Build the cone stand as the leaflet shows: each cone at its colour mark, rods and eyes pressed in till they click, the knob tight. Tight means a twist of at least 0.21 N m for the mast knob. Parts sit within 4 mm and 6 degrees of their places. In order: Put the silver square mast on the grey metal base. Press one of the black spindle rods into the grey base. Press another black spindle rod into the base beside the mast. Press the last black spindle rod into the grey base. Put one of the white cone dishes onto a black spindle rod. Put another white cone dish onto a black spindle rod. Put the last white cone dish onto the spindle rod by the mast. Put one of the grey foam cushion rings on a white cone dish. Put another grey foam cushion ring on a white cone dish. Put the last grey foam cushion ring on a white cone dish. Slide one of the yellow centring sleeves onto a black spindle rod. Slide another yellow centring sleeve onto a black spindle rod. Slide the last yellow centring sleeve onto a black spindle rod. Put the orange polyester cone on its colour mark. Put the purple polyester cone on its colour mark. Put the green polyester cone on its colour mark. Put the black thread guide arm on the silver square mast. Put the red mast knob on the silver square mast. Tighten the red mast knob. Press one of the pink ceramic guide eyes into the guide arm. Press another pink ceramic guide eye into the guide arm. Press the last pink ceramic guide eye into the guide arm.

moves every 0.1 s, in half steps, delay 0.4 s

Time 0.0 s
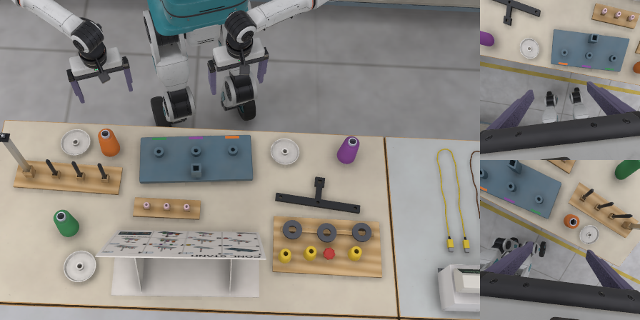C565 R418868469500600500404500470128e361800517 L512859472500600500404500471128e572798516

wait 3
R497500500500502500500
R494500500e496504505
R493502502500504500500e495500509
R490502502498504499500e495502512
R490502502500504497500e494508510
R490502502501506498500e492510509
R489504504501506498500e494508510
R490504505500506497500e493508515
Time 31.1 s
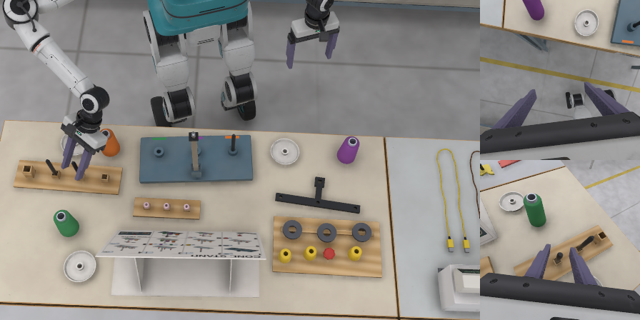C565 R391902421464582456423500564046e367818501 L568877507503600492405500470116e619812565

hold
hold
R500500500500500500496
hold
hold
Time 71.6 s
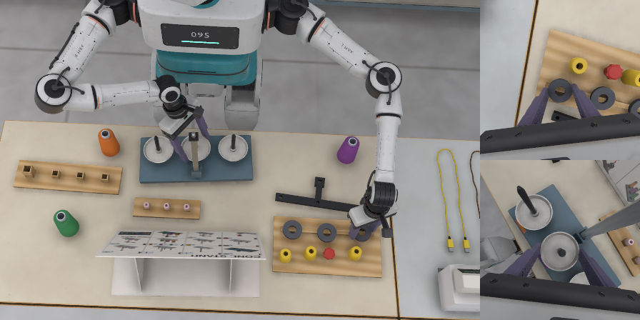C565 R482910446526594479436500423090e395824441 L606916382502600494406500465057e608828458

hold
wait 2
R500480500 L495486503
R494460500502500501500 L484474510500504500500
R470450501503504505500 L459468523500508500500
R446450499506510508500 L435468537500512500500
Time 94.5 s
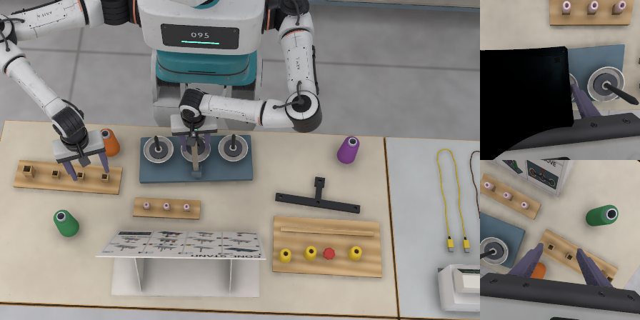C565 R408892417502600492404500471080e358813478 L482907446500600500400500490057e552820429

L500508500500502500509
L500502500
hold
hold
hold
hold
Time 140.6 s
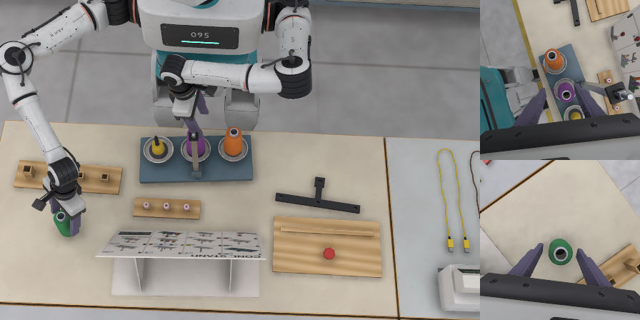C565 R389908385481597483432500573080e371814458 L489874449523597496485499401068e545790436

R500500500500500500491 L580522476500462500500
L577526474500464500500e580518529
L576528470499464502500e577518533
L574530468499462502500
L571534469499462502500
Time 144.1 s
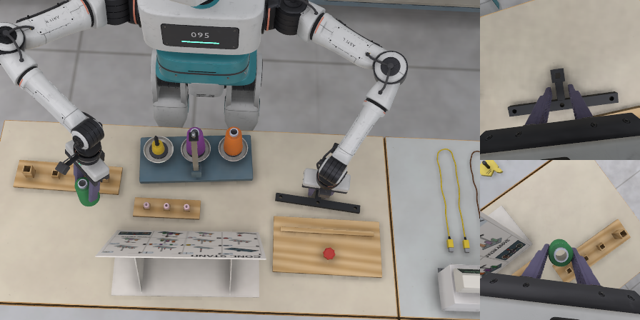C565 R410885404481597482432500573052e369801465 L577920414502599514599500485023e611820462

R568456563
R569460564
R571464565
R572472566
R571484568e558460478
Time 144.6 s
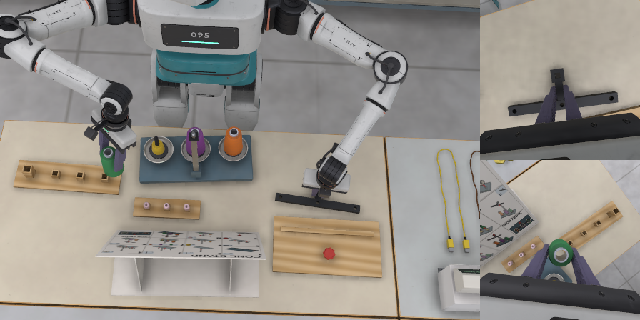C565 R429871422481596482432500573052e375792463 L577920414502599514599500485017e611820461

R562506560e559470477
R551524545e553486474
R531536526
R512536510
R503522503
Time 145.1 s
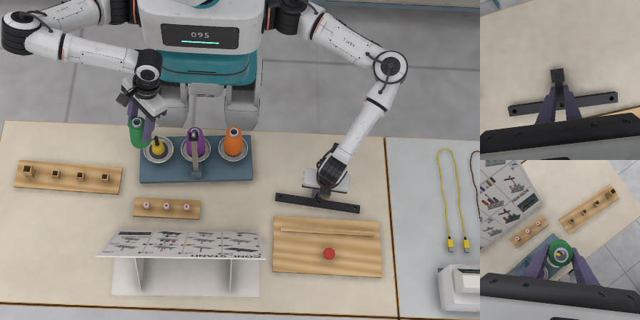C565 R447864440480596482432500573052e389782457 L577920414502599514599500485017e611820461

hold
R500500500
hold
R500502500
R498510499
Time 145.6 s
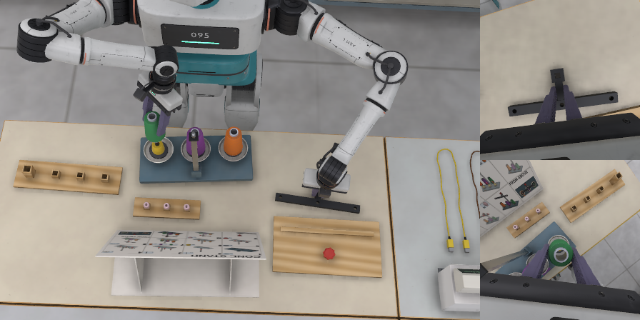C565 R453872445481597483432500573052e395783453 L577920414502599514599500485017e611820462

R497520500
R497530500
R500536500
R501548498
R500558500
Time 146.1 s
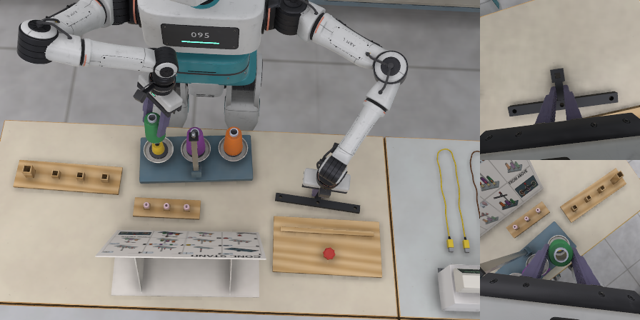C565 R453874444481597483432500573052e395784452 L577920414502599514599500485017e611820462

R502560501e518526479
R500556500
R500544500
R500532500498500499516
R500516500
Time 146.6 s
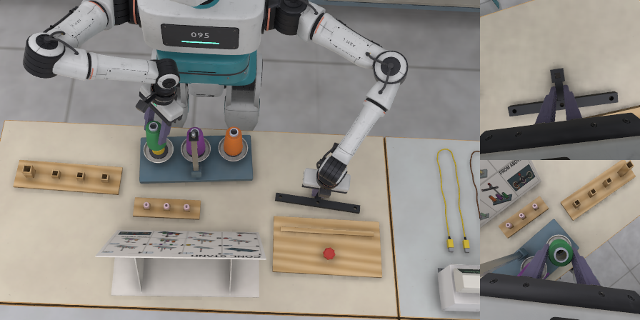C565 R453889444481597483432500573052e398791446 L577920414502599514599500485017e611820462

hold
hold
hold
hold
hold
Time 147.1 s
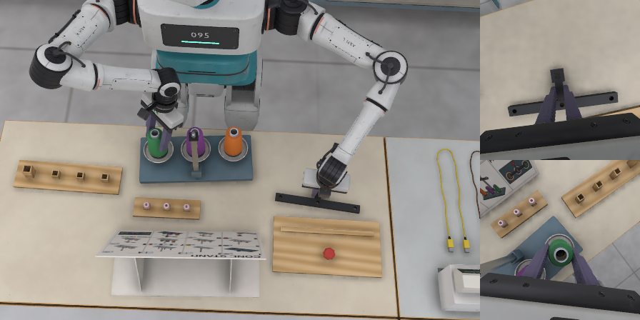C565 R453896444481597482432500573052e400796444 L577920414502599514599500485017e611820462

hold
R505480504 L499482502500506500500
R508462506 L496464502500514500500
R508454509500498500500 L489452501499524502500
R506454508 L481448504500532500500
R497450500504494498500 L472446508500536500500
R485450490508488494468 L467448508500536500500
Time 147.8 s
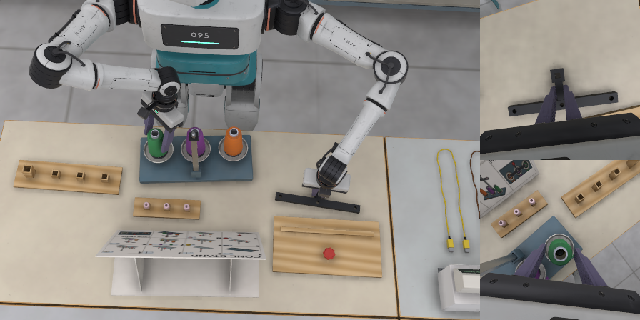C565 R453893445481597482432501573068e400793445 L576918414503599514598500481017e611818462

R463466476508484494500 L464448509501536498500
R440486465507482495500e409516551 L461450509503538500500
R426510461508480494500e406532559 L460450510502536501500
R422530462507480495500 L460450510500536500500
R422544465507480495500 L458450509500536500500e483472486
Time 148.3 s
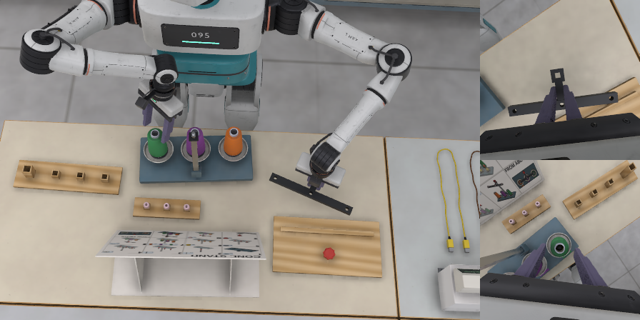C565 R452880444486598484427500568068e388790453 L570903416507599511587500451017e611813463

R427548469507480495500 L457452511502536501500
R437544475505484497500 L455452509502536501500
R455534482503488500500 L455450509500536500500
R477518491502492501500 L457450508500536500500
R493504496 L458452509501536498500
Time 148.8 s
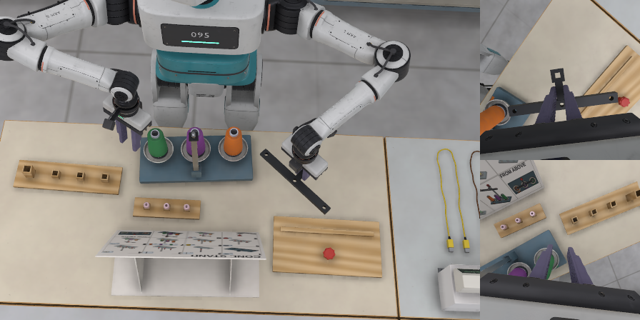C565 R431886434495599490415501553036e366802469 L558889419511599509565500424017e608807460

L457450511500536500500
L455450509502538501500
L455450509502538501500
L455452509500536500500e470470485
L455452509500536500500e469468487
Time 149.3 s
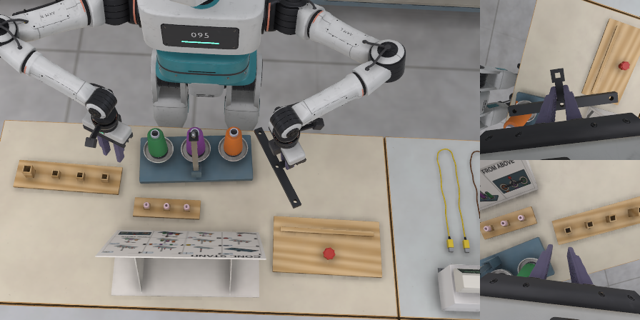C565 R423892431496600492411500546036e362806472 L546875421514599504534500406017e601800455

L453454510500536500500e469472487
L453456510500536500500e468474488
L454456511500536500500
L451458511502536501500
L451460511502536501500
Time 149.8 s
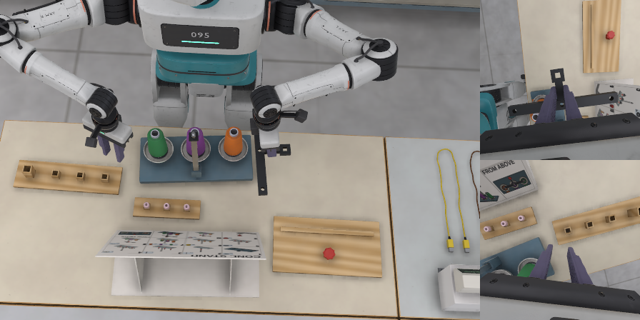C565 R423892431496600492411500546036e362806472 L533862424514599500498500400017e593792451

L451464511500536500500
L447466513500536500500
L444470513500536500500
L444472513500536500500
L446476514500536500500e458482491
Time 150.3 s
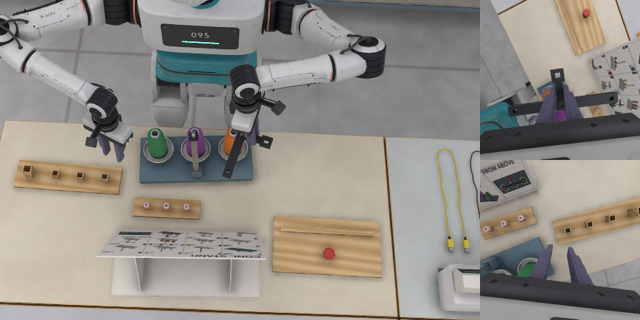C565 R423892431496600492411500546036e362806472 L520850427513599495463500407017e583786447

L445480516499536502500e458484494
L445486516500536503500e458490491
L446488514502536501500
L449492514500538500500
L451496514500538500500
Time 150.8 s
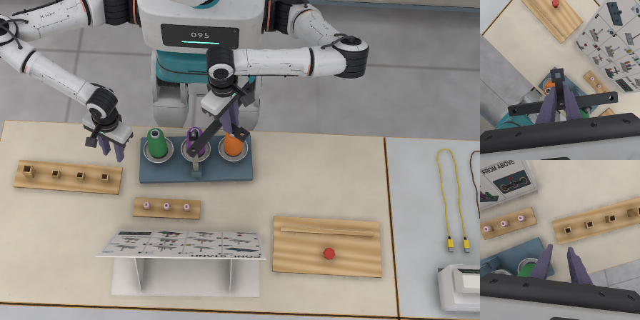C565 R423892431496600492411500546036e362806472 L504842431511599490433500426017e571781444

L456498512500536500500
L463500510500536500500
L468504510500536503500
L474506506500536503500
L481506504500536500500
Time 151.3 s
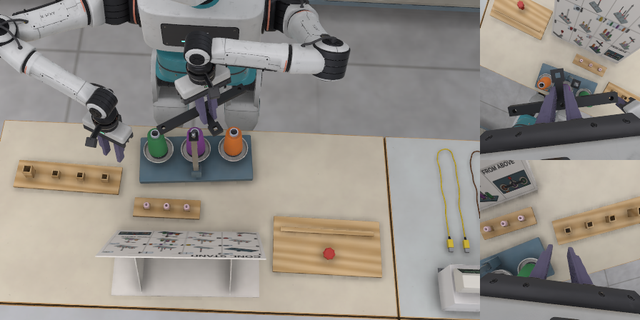C565 R423892431496600492411500546036e362805472 L490840435507599488411501455017e559781441

L488510505500532500500
L495518503500522500500
L500522500500512500500
L500514500e503502500
hold
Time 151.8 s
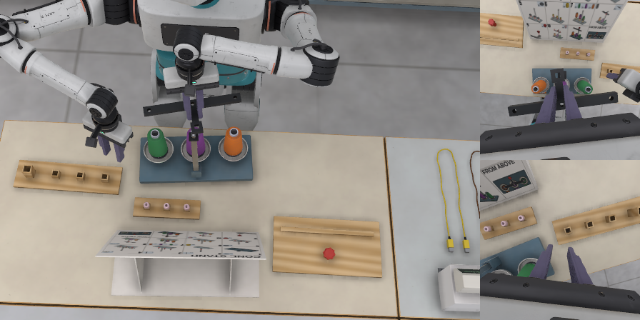C565 R423892431496600492411500546036e362805472 L483841437502599486401500485017e556784439

hold
hold
L503508500
L503514500
L502516501
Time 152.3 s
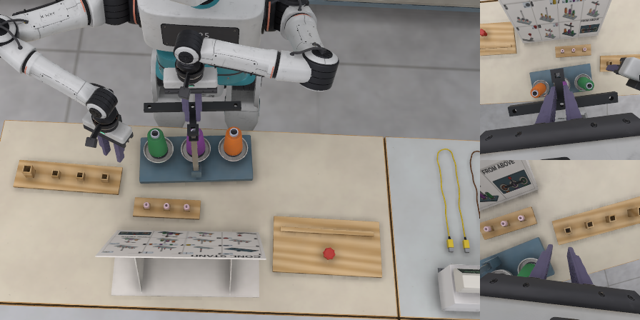C565 R423892431496600492411500546036e362806472 L482845437500599486400500496017e556785438

L500516500
L500516500
L500516500
L500518500
L500520500
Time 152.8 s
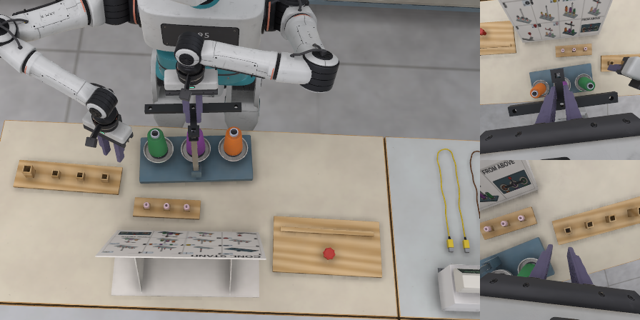C565 R423892431496600492411500546036e362806472 L482848437501599486400500496017e556787438

L500512500
hold
L499500502
hold
hold
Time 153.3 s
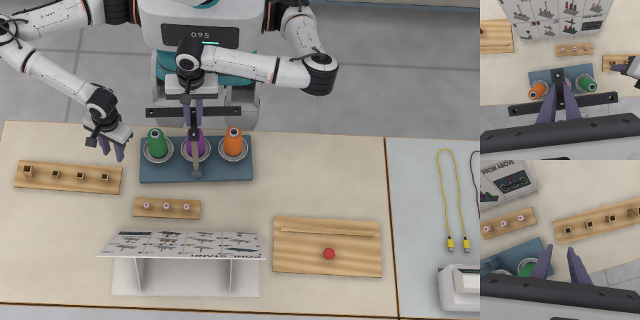C565 R423892431496600492411500546036e362806472 L482853437501599486400500496017e556789437

hold
L500500500500500500517
hold
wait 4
L500488500
L501470498
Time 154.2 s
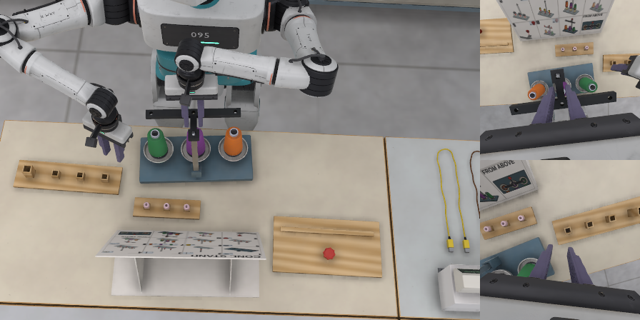C565 R423892431496600492411500546036e362806472 L482853437501599486400500496034e556789437

L512458492500494500500
L530458481503486500500
L550472466503482500500
R500500500 L570494452503478500500
L579514444503476500518e570518510
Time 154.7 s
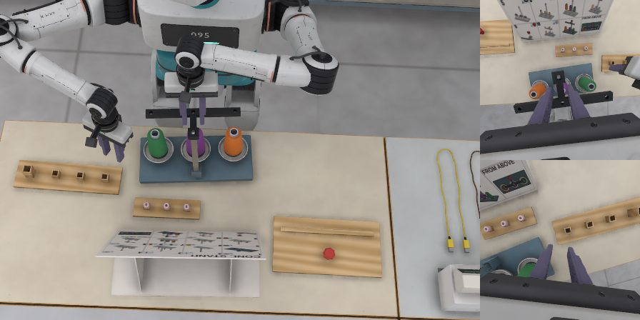C565 R423892431496600492411500546036e362806472 L483847437501599486400500494034e557787438

L578530443503478500500e569524511
L575540446503478500500
L574546447503476500500
L572548446502478501500
L571550447500478500500
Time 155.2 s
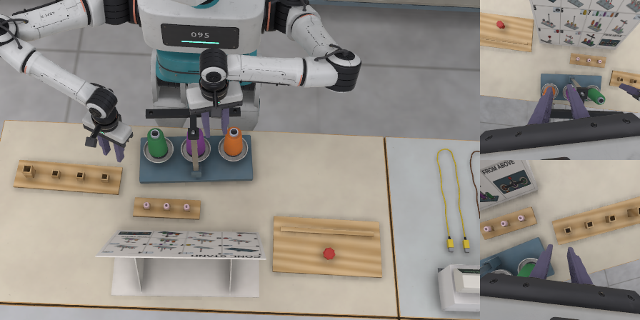C565 R423892431496600492411500546036e362806472 L502847424503599490403500474034e574791440

L571550447500476500500
L568552448502478501500
L568554448503478500500
L568554448502478501500
L568552448502478501500e524522512
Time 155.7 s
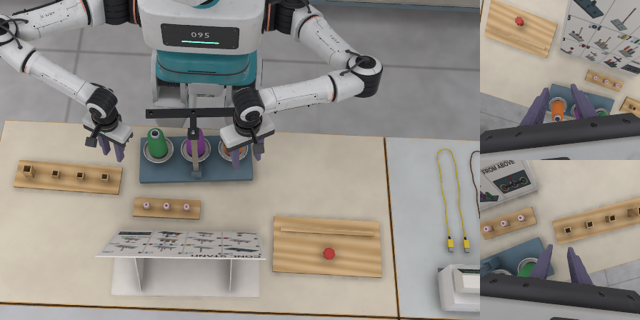C565 R423892431496600492411500546036e362806472 L522860409503600493412500453052e588801444

L570552449500478500500
L570552449500478500500
L568552448502478501500
L569550446502478501500
L569550446500478503500
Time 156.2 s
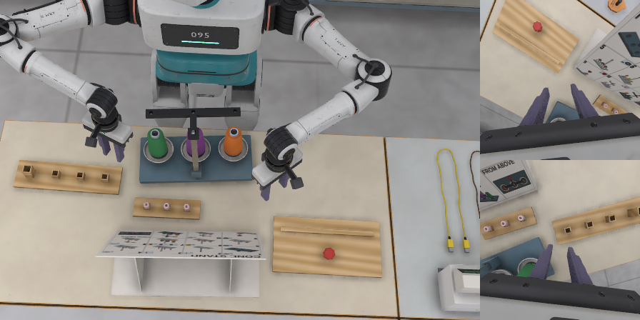C565 R423892431496600492411500546036e362806472 L541875394503600496424500435052e595809447

L569550446499476502500
L569550446500476500500
L568548448502478501500
L568548448500478503500
L561544450499480502500
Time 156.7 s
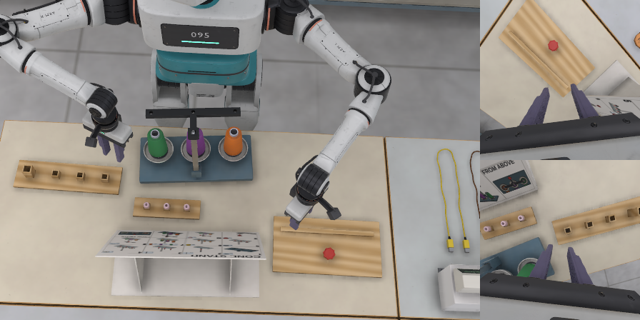C565 R423892431496600492411500546036e362806472 L561890379502600499440500420052e596817446

L549536458497484500500
L530524473497490500500
L510510488
hold
L498498499
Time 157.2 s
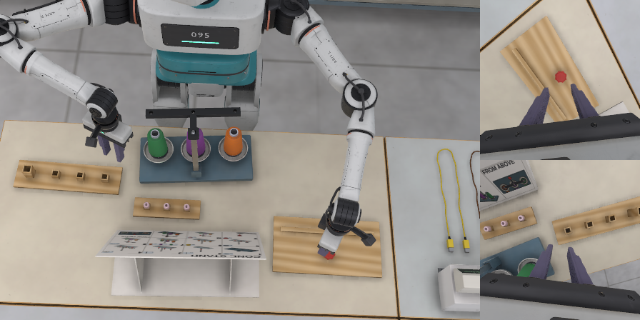C565 R423892431496600492411500546036e362806472 L579903366500600501457501410052e587825440

hold
hold
L501518498
L500536497
L498542499
L498536499
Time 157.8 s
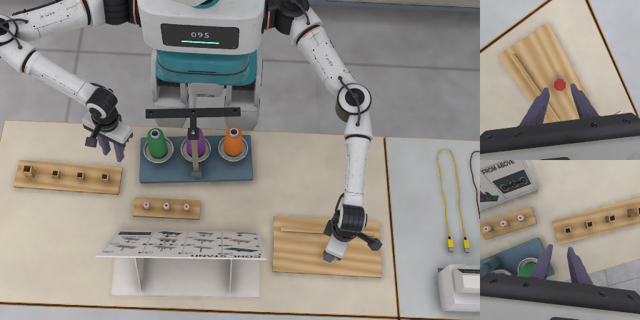C565 R423892431496600492411500546036e362806472 L580904365500600500458500409052e586826439

L500530500
L500524500
L500512500
hold
L500500500500498500474
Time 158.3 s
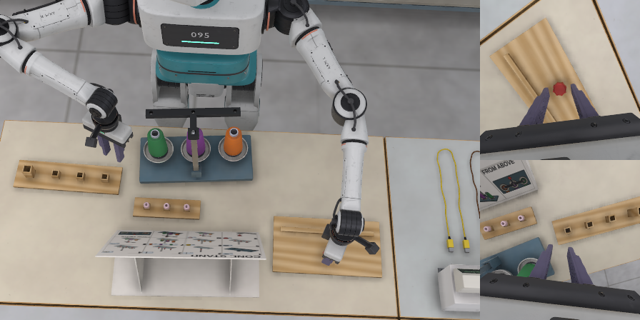C565 R423892431496600492411500546036e362806472 L580913364500600500458500409052e583831438

hold
hold
hold
hold
hold
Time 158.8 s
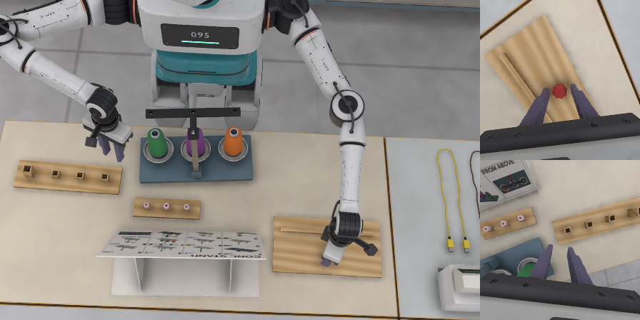C565 R423892431496600492411500546036e362806472 L580915364500600500459500409052e582832438

L500500500500502500494
hold
hold
L496484502500496500500
L488466508500490500500
L469450521500480500500
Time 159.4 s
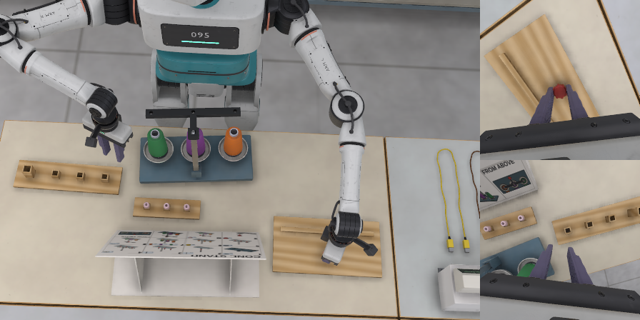C565 R423892431496600492411500546036e362806472 L580915364500600500458500409030e582832438

L450442534502470501500
L438438542502466501500e534456518
L431436547502466501500
L429436547502464501500
L429438547502464501500
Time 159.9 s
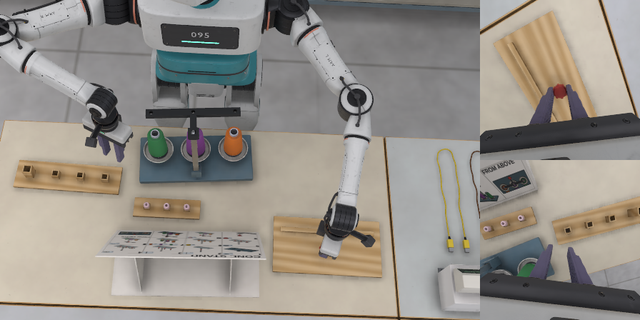C565 R423892431496600492411500546036e362806472 L574905369500600499472499404030e590825442

L429436547502464501500
L429436547502464501500
L429438547503464500500
L427438549503464500500
L429436547502464501500e483462496
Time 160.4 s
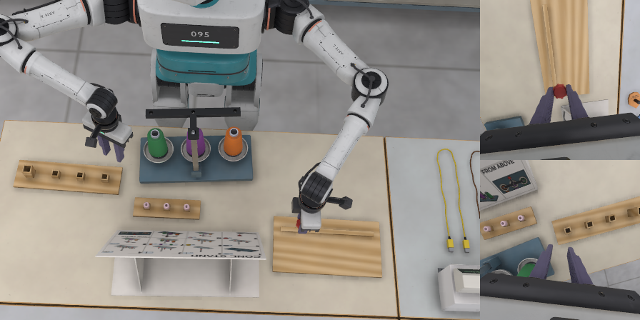C565 R423892431496600492411500546036e362805472 L554888382500600499506499400030e595815445

L431438547502464501500
L429442547502466501500
L426446547502466501500
L423448550502466501500
L423450550502466501500
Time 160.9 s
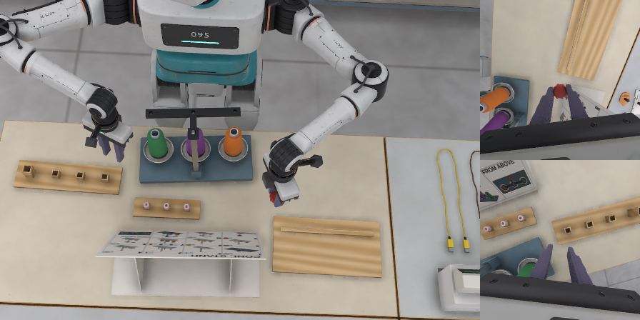C565 R423892431496600492411500546036e362806472 L535870395500600499540499408030e591806444

L423452550500466500500
L422452552500466500500
L424454553502466501500e449454496
L426456550502464501500
L429458547500464500500
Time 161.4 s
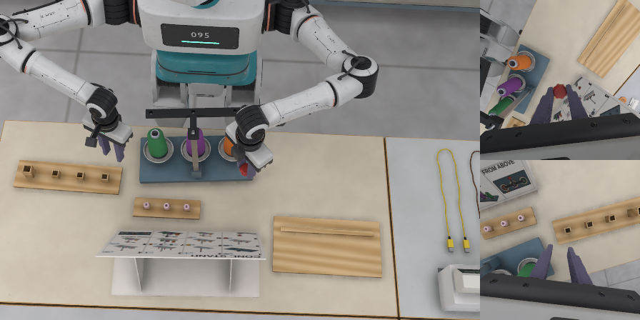C565 R423892431496600492411500546036e362806472 L513855409500600500567499426030e581796441

L431460544500464500500
L438466539500464503500
L446474536500464503500
L458484528502464501500
L470494519500468500500
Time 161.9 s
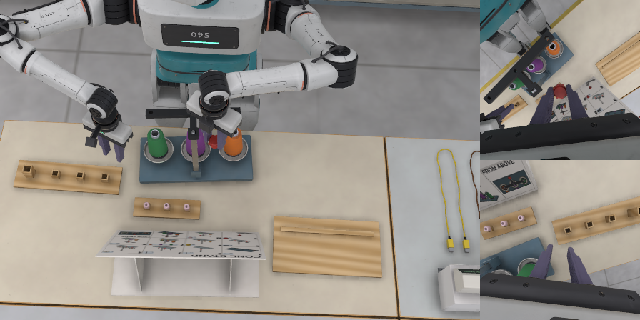C565 R423892431496600492411500546036e362806472 L493843422501600500588499453030e565784441

L484508510500478500500
L496520505500490500500
L500516500502496501500
hold
hold
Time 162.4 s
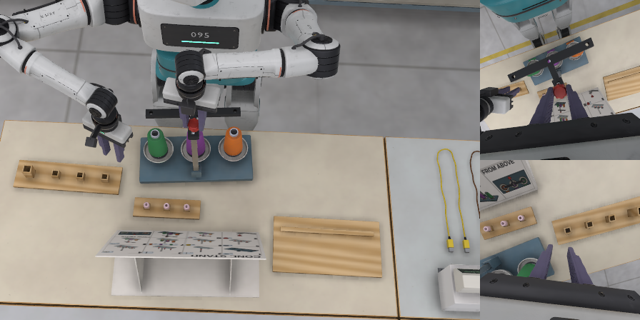C565 R423892431496600492411500546036e362806472 L483840429500600500598500480030e557779442

hold
L500508503
L500516503
L499518502
L500516500
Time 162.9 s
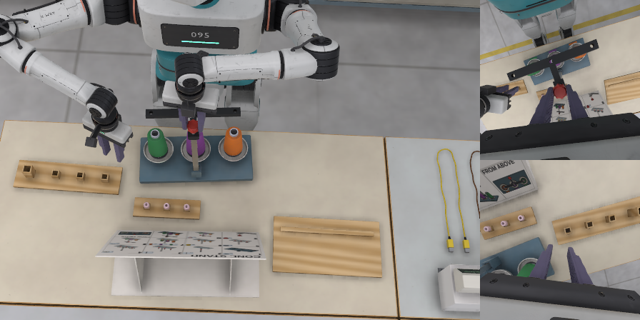C565 R423892431496600492411500546036e362806472 L483842429500600501599500484030e557780442

hold
L500502500
hold
hold
L500502500500546500500
